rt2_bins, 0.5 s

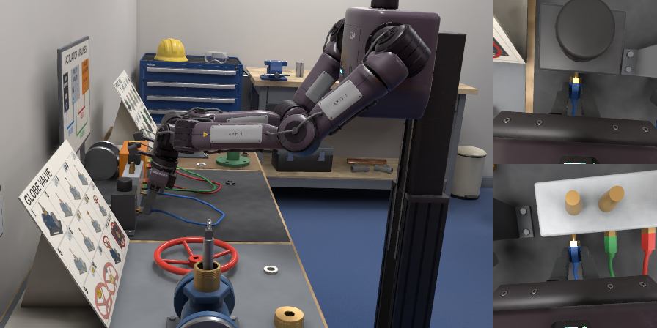R 654 -104 56, 30 0 -95, 0 -100 0, 17. L 657 41 57, 31 -1 -95, -1 -100 0, 17. Base. Camera 567 1565 627, -11 -96 -28, -99 10 5

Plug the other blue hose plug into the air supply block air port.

0 140 127 128 128 128 128 255 140 128 128 128 128 128 255 127 128 128
